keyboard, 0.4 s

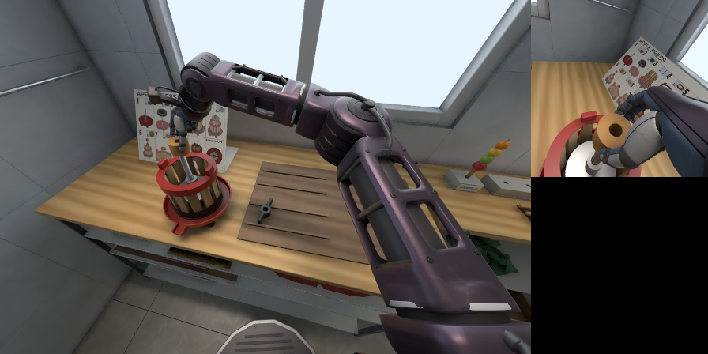R -222 256 386, -30 93 -20, -53 1 85, 41, tips 13 13 104, 20 66 105, 5 67 105, -8 35 47, -18 35 42. Base. Camera 526, 0 70 71, 100 0 0

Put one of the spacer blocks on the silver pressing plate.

> a3 x15
